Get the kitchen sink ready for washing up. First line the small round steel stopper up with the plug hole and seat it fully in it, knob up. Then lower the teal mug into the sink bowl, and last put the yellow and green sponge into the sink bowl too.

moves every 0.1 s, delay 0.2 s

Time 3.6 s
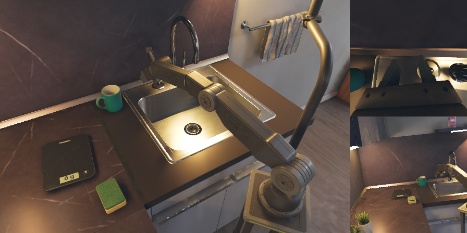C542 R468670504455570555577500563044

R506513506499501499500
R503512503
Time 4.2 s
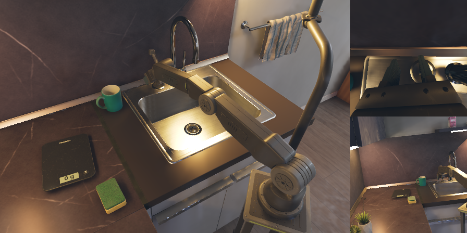C542 R471674507457571555578500562044

hold
R499512497497500500461
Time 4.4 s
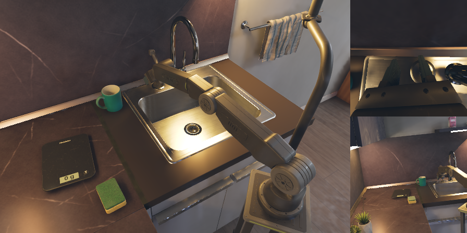C542 R471675507456571556578499562043

hold
hold
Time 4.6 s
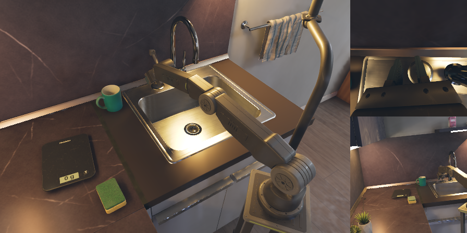C542 R471675508456570556578499562025

hold
hold
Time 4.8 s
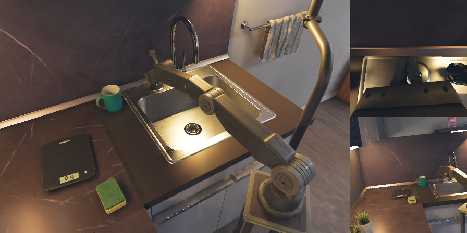C542 R471676507457571555578499562011

hold
R500495500
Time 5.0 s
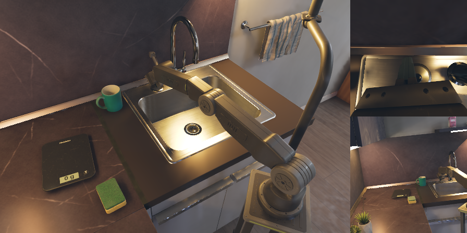C542 R471677507457572555578500562000

R501488499500501499540
R506482498500501499540
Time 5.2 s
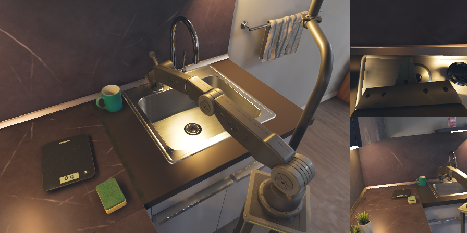C542 R471677507457572554578500562000

R512484495499501499540
R514489495499501500540
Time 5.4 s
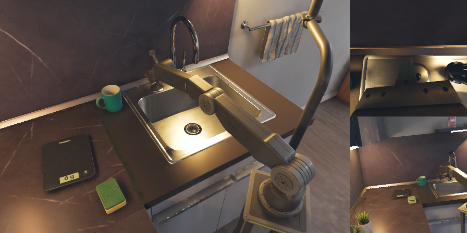C542 R472674507458572555579500561000

R512494495499501500536
R508498497
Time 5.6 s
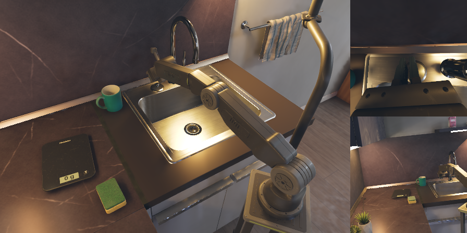C542 R474672506458573554579500561008

R504499499
hold
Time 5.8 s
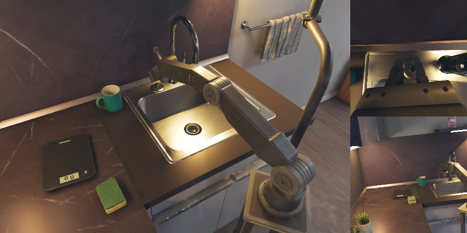C542 R477670505459573554580500560031

hold
hold
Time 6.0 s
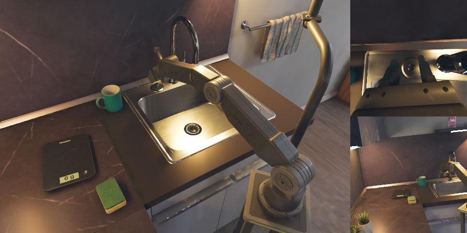C542 R477670504459573554580500560044

R500505501
R500510502
R500513502
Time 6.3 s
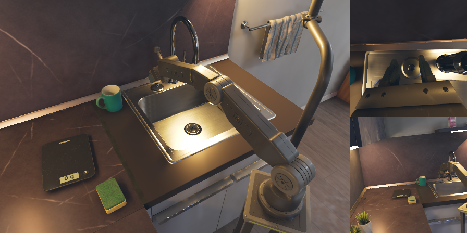C542 R477670505459573554580500560044

R500512501
R500511500
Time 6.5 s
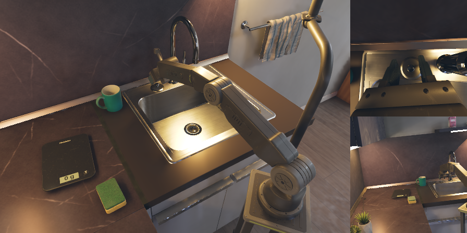C542 R477673505459573554580500560044

R500509500500500500460
R500506500500500500460
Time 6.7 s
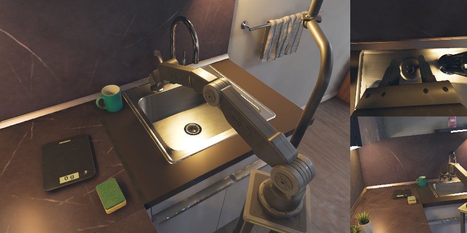C542 R477675505459573554580500560044

R500503500500500500460
R500501500500500500460
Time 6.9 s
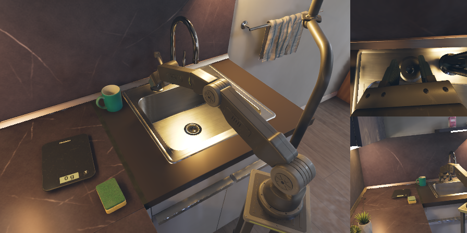C542 R477677505459573554580500560044

R500501500500500500467
hold
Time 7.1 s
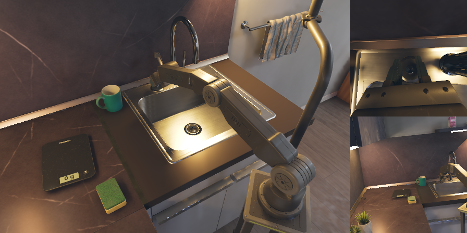C542 R477678505459573554580500560028

hold
hold
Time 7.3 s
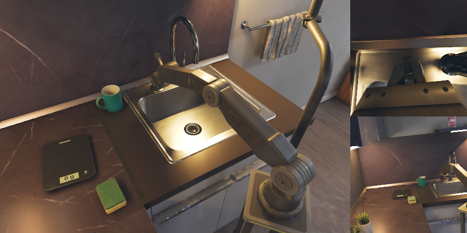C542 R477678505459573554580500560019

hold
R500494500
R500487498
R503479491
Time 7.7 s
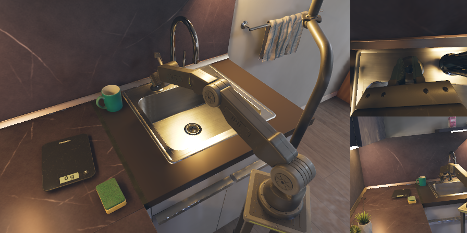C542 R477678505459573554580500560018

R507477481500499500500
R513481470
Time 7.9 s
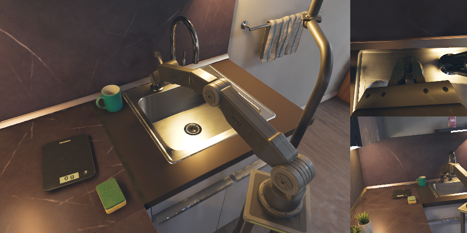C542 R477675505459573554580500560018

R520490463500499500500
R527504462
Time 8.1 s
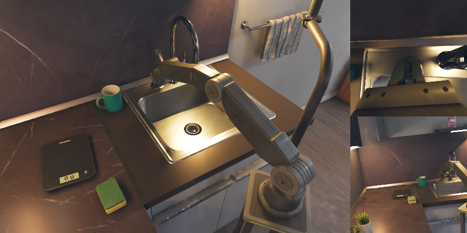C542 R479670501458573554579500561018

R531517465
R533528472500501499500
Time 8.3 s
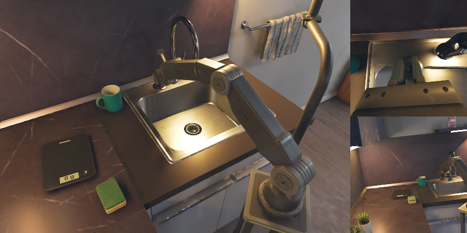C542 R483668493458573554579500561018

R534533478500502499500
R534536483499503500500
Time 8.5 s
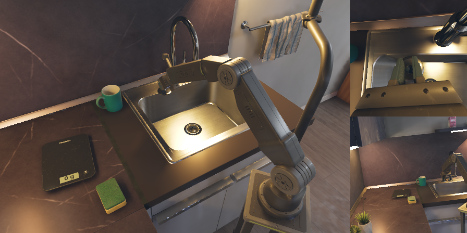C542 R489671486458573554579500562018

R534537487499504500500
R534538491499504500500
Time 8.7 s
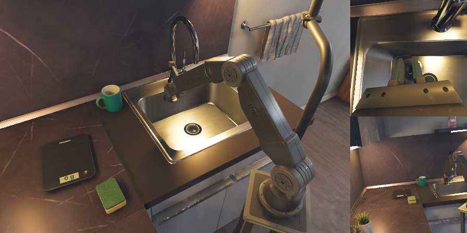C542 R496678481459573555580500560018

R534538494500505500500
R531537496500505500500
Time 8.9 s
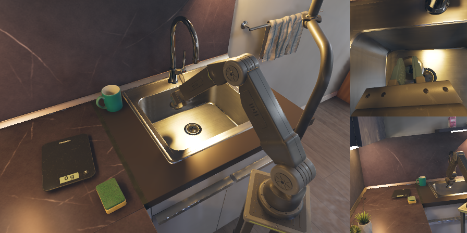C542 R503686478460573556581500558018

R529534499500505499500
R523529500500504499500
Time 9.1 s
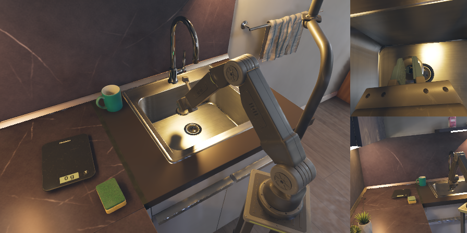C542 R510694476462573557583500555018

R518524500500503500500
R511517500500502500500
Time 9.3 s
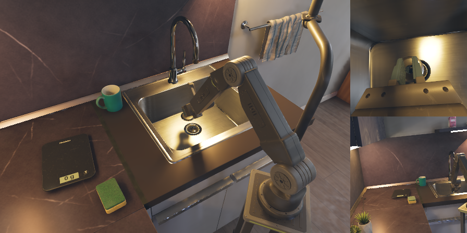C542 R515699476464573558585500553018

R506510500
R503505501
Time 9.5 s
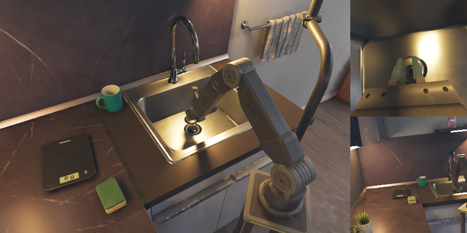C542 R520706476466573559586500550018

R501503501
hold
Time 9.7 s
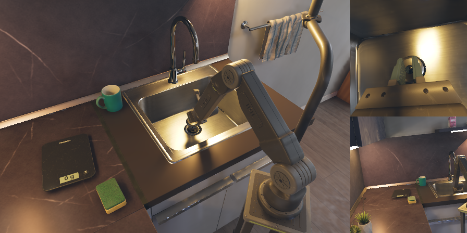C542 R522709476466573559587500550018

hold
hold
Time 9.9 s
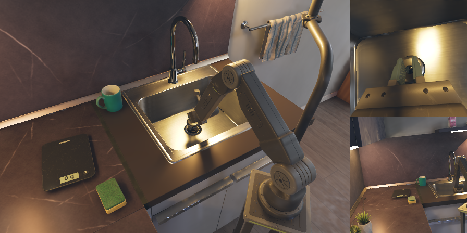C542 R522710476466573559587500550018

R500504499
R500510498
R501516498
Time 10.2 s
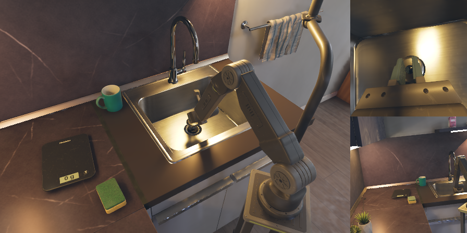C542 R522710476466573559587500550018

R501517498
R501514498
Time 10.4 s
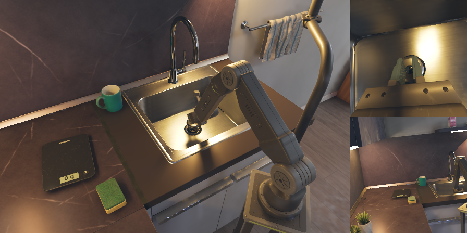C542 R522712476466573559587500550018

R500511499
R500509500
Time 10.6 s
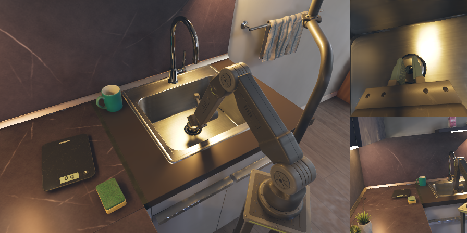C542 R522715475466573559587500550018

R500509500
R500508500
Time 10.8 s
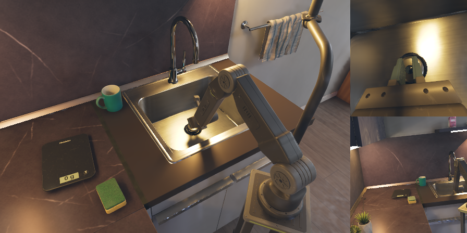C542 R522718475466573559587500550018

R500507500
R500504500
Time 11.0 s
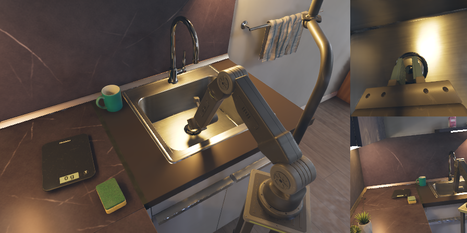C542 R522719475466573559587500550018

hold
hold
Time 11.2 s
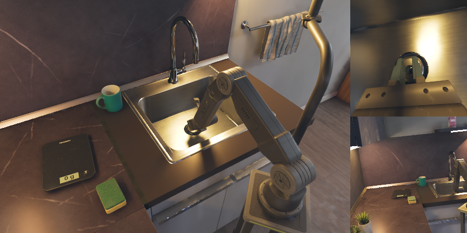C542 R522721475466573559587500550018

R500502500500500500526
R500500500
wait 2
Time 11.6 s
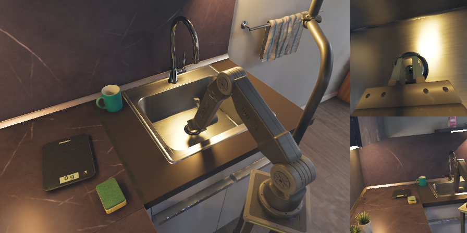C542 R522721475466573559587500550018

hold
hold
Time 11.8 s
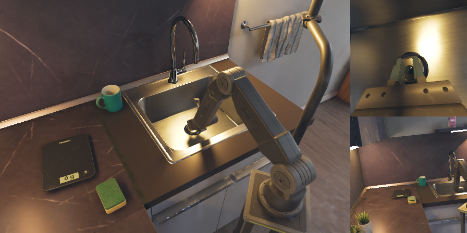C542 R522721475466573559587500550021

hold
hold
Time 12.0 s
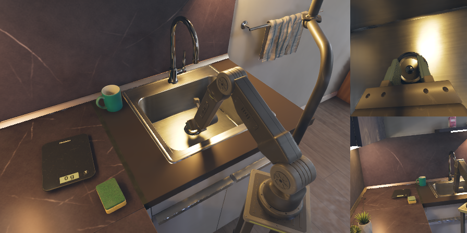C542 R522721475466573559587500550043

R500493500
R500485499
R496474499
